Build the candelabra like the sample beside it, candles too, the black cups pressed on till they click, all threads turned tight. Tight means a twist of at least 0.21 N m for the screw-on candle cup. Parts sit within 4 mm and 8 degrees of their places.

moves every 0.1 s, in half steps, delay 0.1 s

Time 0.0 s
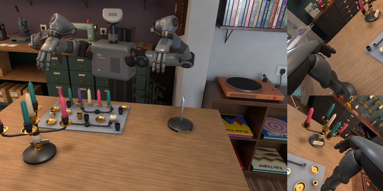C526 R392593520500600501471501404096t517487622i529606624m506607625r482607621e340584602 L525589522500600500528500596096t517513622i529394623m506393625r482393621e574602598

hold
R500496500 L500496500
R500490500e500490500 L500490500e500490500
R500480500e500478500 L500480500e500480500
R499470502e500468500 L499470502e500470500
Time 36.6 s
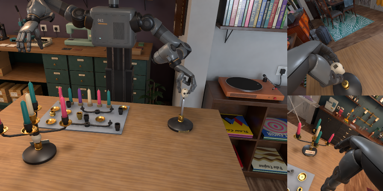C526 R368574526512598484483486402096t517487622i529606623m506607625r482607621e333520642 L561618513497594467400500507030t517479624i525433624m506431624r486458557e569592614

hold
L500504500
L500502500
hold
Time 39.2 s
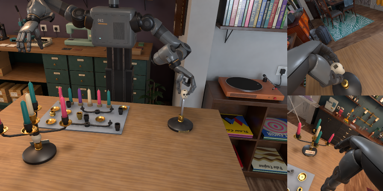C526 R368574526512598484483486402096t517487622i529606623m506607625r482607621e333520642 L560620513497594467400500507030t517479624i525433624m506431624r486458557e568593614

L499508502
L500506500
L500506500
L500506500
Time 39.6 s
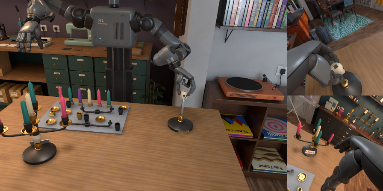C526 R368574526512598484483486402096t517487622i529606623m506607625r482607621e333520642 L560621513497594467400500508030t517479624i525433624m506431624r486458557e568593615

L500506500
L500506500
L500506500
L500506500
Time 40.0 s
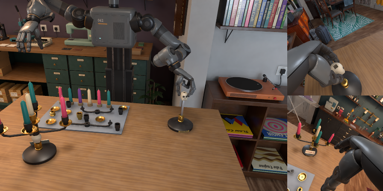C526 R368574526512598484483486402096t517487622i529606623m506607625r482607621e333520642 L560623513497594467400500508030t517479624i525433624m506431624r486458557e568594615

L500506500
L500506500
L502506501t502483497i500505499
L502508501
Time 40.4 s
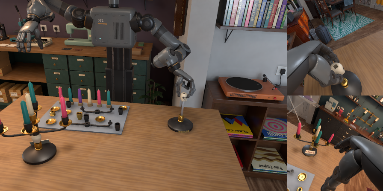C526 R368574526512598484483486402096t517487622i529606623m506607625r482607621e333520642 L560624513497594467400500508030t517479624i525433624m506431624r486458557e567594615

L502508501
L500506500
hold
L502504501499500502500
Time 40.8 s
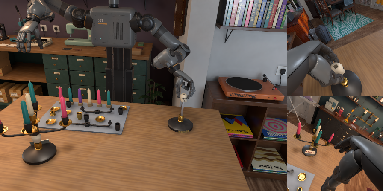C526 R368574526512598484483486402096t517487622i529606623m506607625r482607621e333520642 L560626513497594467400499508030t517479624i525433624m506431624r486458557e567594616

L500504500
L500506500
L501506498
L500506500
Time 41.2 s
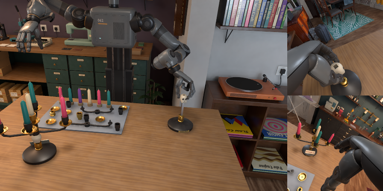C526 R368574526512598484483486402096t517487622i529606623m506607625r482607621e333520642 L560627513496594467400499508030t517479624i525433625m506431624r486458557e567595616

L500506500
L500506500
L500506500
L500506500
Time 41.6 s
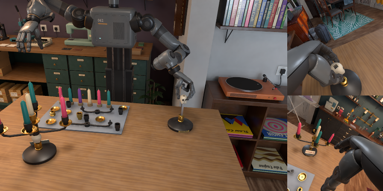C526 R368574526512598484483486402096t517487622i529606623m506607625r482607621e333520642 L560628514496594467400499508030t517479624i525433625m506431624r486458557e567595616

L501506498
L501504498
L500506500
hold
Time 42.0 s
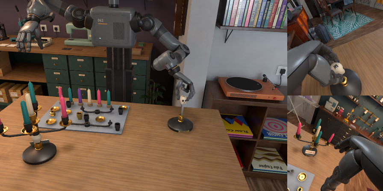C526 R368574526512598484483486402096t517487622i529606623m506607625r482607621e333520642 L560629514496594467400499508030t517479624i525433625m506431624r486458557e567595616

L501506498
L500504500
L500506500
hold
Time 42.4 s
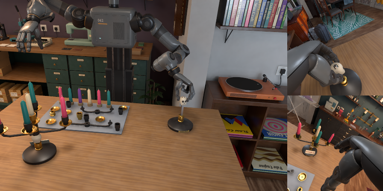C526 R368574526512598484483486402096t517487622i529606623m506607625r482607621e333520642 L560630514496594467400499508030t517479624i525433625m506431624r486458557e566596617

L500504500
L500506500
L500508500
L500506500
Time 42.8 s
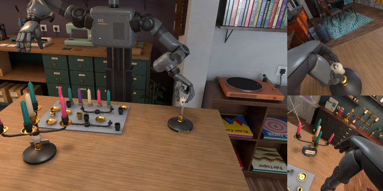C526 R368574526512598484483486402096t517487622i529606623m506607625r482607621e333520642 L560631514496594467400499508030t517479624i525433625m506431624r486458557e566596617

L500506500
L500506500
L500506500
L500506500
